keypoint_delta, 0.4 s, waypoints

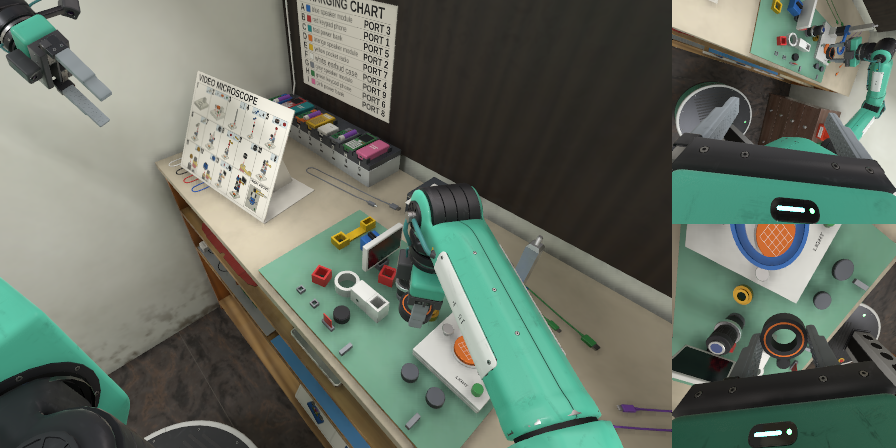R 122 515 352, -4 100 2, -22 1 -98, 55. L -385 245 552, 62 76 -22, 56 -62 -54, 110. Camera 651, -2 68 73, 100 3 0

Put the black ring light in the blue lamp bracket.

R587474473482498494500500511 L501500500
